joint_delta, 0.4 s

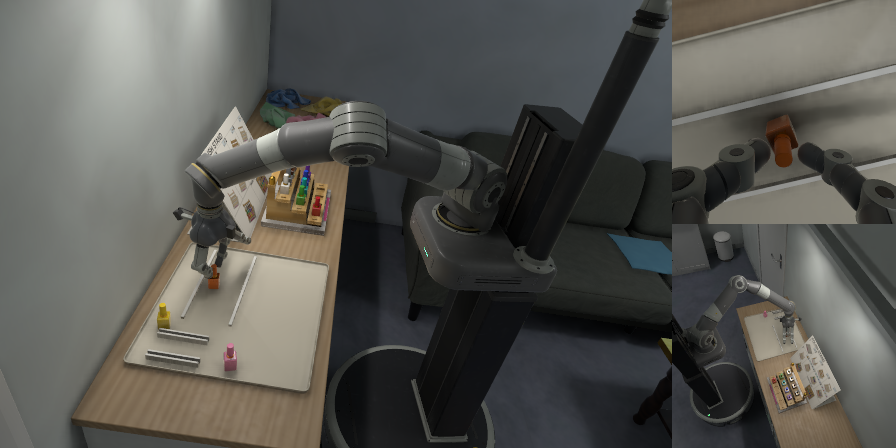R joints -28 62 -47 87 32 64 66, 671 -45 857, -2 -4 -100, -46 -88 5, 24, tips 0 -24 176, 30 123 159, 0 23 178, -30 122 159. Torso joints 797. Base. Camera 558 920 1687, -16 -81 -57, -99 10 13

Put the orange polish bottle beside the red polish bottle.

R500501500500500500502495t500504500i500502498m500496500r500503498 B500500500
